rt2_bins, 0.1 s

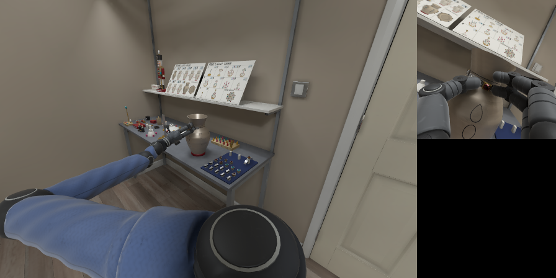R 491 -987 966, -41 -87 27, -79 49 37, 21, tips 0 -22 159, 15 20 160, -15 21 160. Base. Head -72 22. Camera 84 -94 1284, 28 -88 -38, -95 -31 0

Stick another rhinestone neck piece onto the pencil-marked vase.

0 127 128 129 128 128 128 220 128 128 128 128 128 128 128 128 128 128 128 128 128 128
